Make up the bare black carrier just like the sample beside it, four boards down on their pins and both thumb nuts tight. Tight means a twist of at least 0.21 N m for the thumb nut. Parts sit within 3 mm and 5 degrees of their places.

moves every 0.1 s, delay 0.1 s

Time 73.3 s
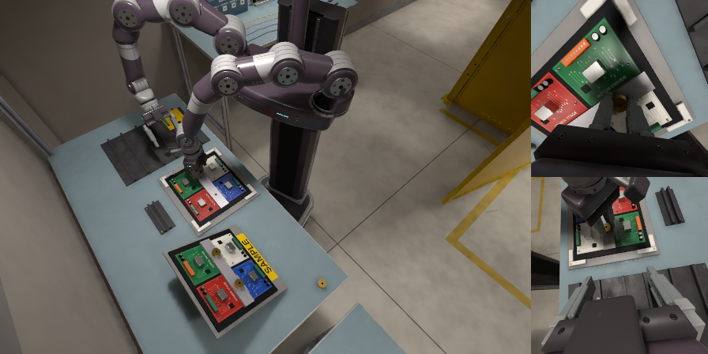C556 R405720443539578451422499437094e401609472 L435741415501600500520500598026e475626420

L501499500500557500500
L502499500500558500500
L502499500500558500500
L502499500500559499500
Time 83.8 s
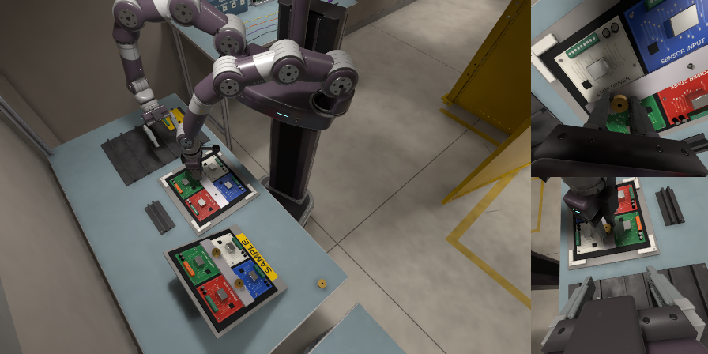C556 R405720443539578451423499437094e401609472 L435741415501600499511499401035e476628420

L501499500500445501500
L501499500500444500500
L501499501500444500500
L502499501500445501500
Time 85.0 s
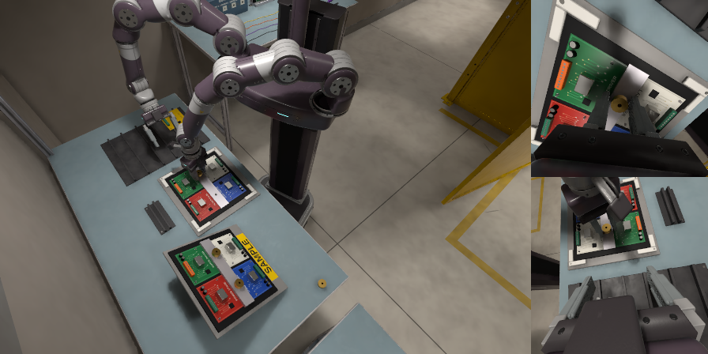C556 R405720443539578451423499437094e401609472 L435741415501600499546500589026e477628420

hold
hold
hold
L501499500500522500500
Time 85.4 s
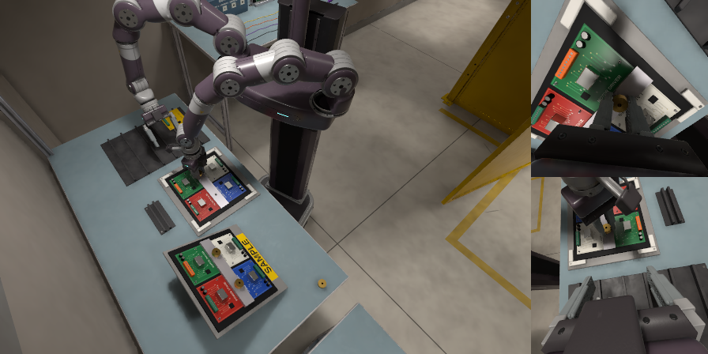C556 R405720443539578451423499437094e401609472 L435741415501600499536500593025e477628420

L501499500500543500500
L501499501501550500500
L501499501501551500500
L501499501501550500500
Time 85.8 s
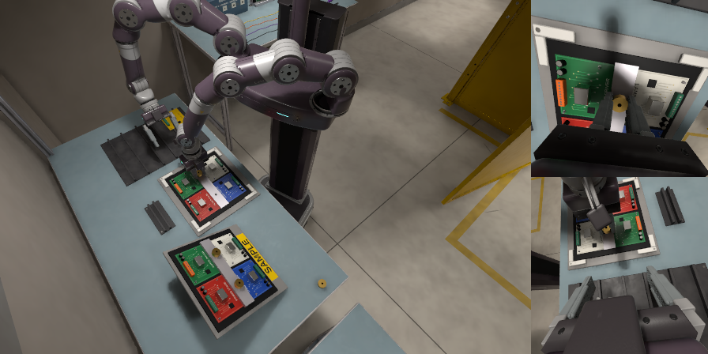C556 R405720443539578451423499437094e401609473 L435741415500600499584500555025e477628420

L501499501501550499500
L501499501501551499500
L502499501500551499500
L502499501500550499500
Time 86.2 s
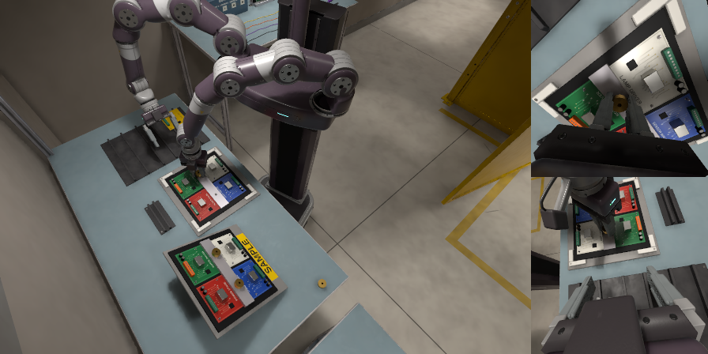C556 R405720443539578451423499437094e401609473 L435741415500600499598500480025e477628420

L502499500500550499500
L502499500500551499500
L502499500500550499500
L502499500500550499500
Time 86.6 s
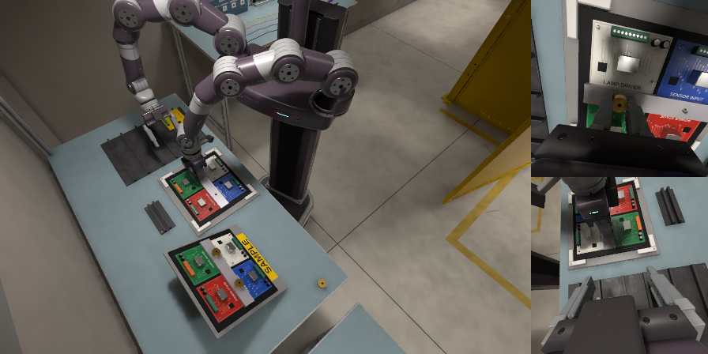C556 R405720443539578451422499437094e401609473 L435741415500600500556500417025e477628420

L502499500500551499500
L502499500500551499500
L502499500500551499500
L502499500500550499500
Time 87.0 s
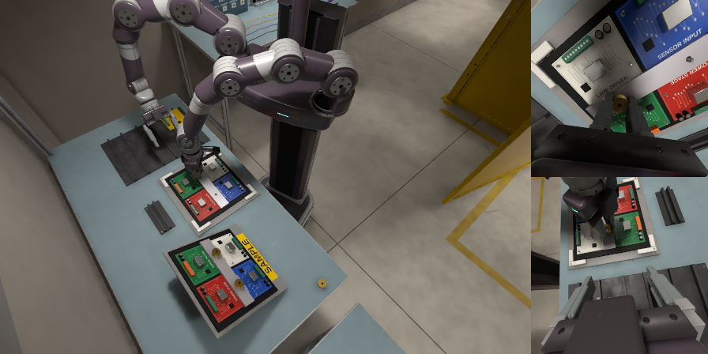C556 R405720443539578451422499437094e401609472 L435741415500600500482500402025e477628420

L502499500500549499500
L502499500500541499500
L502499500500532499500
L502499500500529499500
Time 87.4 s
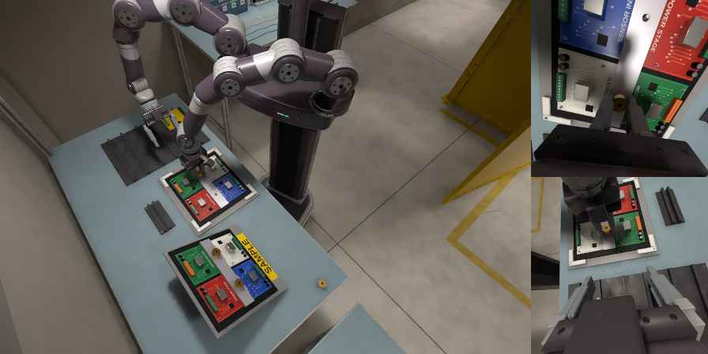C556 R405720443539578451423499437094e401609472 L435741415500600500422500438025e477628420

L502499500500527500500
L502499500500520500500
L502499500500513500500
L501499500500510500500
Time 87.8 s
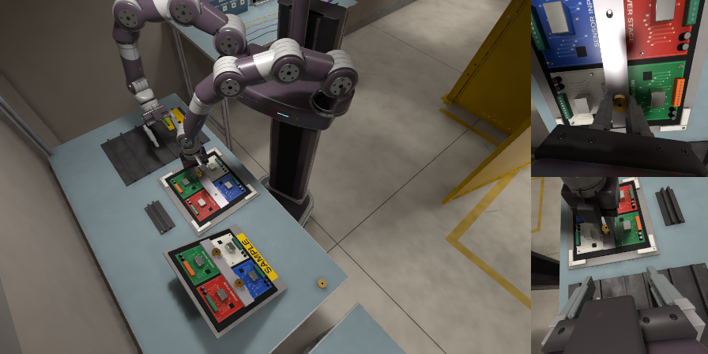C556 R405720443539578451423499437094e401609472 L435741415500600500407500462025e477628420

L501499500500510500500
L501499500500510500500
L501499500500510500500
L501499500500510500500
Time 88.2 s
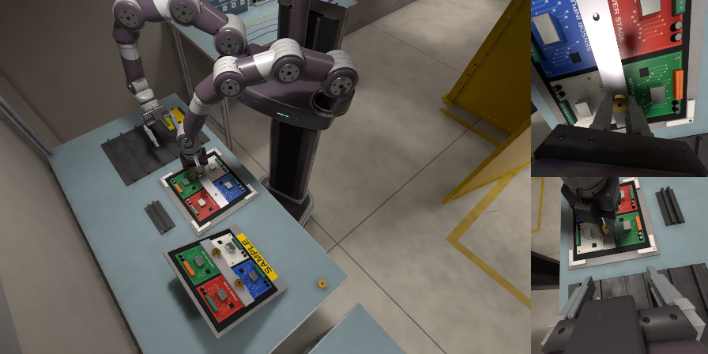C556 R405720443539578451423499437094e401609472 L435741415500600500403500475025e477628420

L501499500500511500500
L501499500500511500500
L501499500500498500500
hold
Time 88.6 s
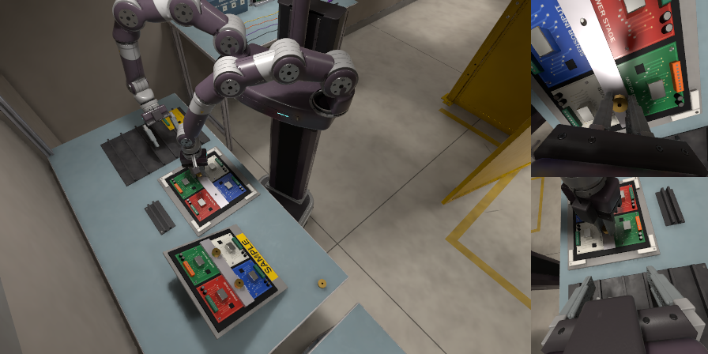C556 R405720443539578451423499437094e401609472 L435741415500600500401500485025e477628420

hold
hold
hold
L501499500500499500511
hold
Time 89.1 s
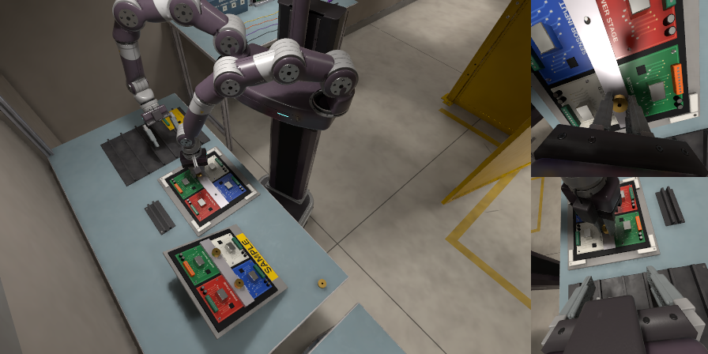C556 R405720443539578451422499437094e401609472 L435741415500600500401500483028e477628420

hold
L502499501
L502498501
L502490500
L505482497500498500500
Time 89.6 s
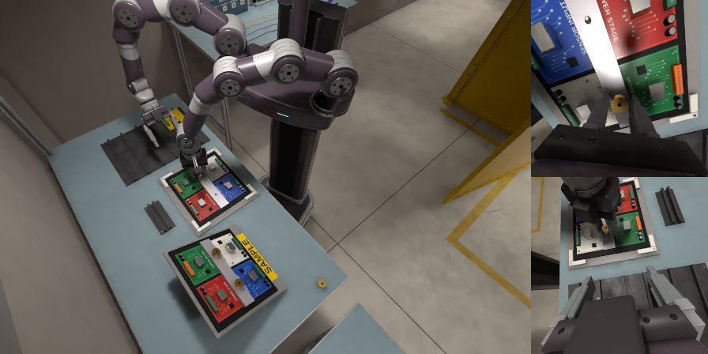C556 R405720443539578451423499437094e401609472 L436741415501600500401501483036e477626420

L515479488500491500500
L527479478500485500500
L536482470500480500500
L540487465500476500500
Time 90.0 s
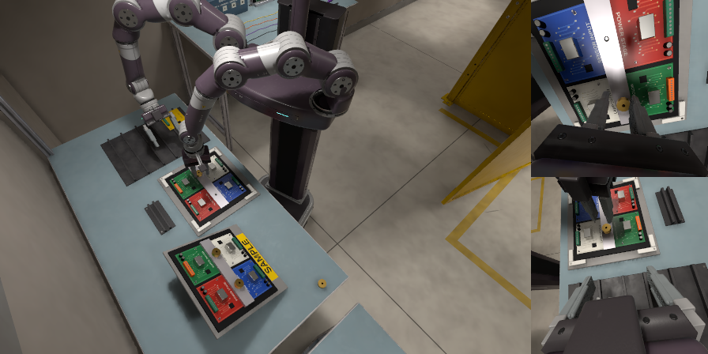C556 R404720443539578451423499437094e401609472 L441733410500600500404500471036e479617416

L541492463500475499500
L543495463500475499500
L543496463500475499500
L543497463500475499500
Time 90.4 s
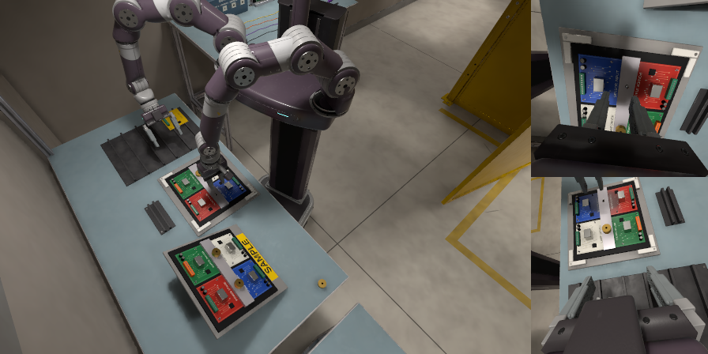C556 R405720443539578451423499437094e401609473 L459729394500600500421500438036e486608404

L543498464500475499500
L543499463499475499500
L543500462499475500500
L543500463500475500503
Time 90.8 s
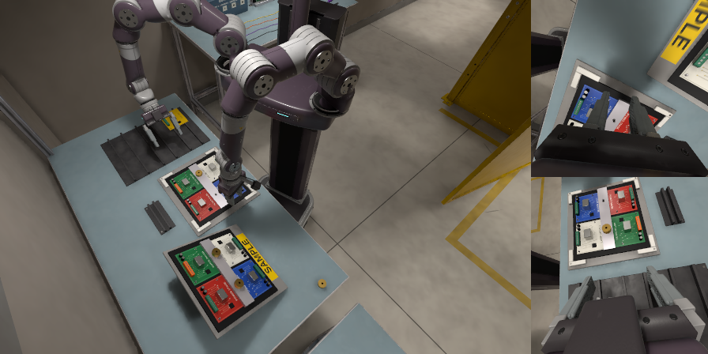C556 R405720443539578451423499437094e401609473 L479728375500600500454500411036e499605386

L543500463500475499500
L543501463499475499500
L542502463499475499500
L543502463500474499500
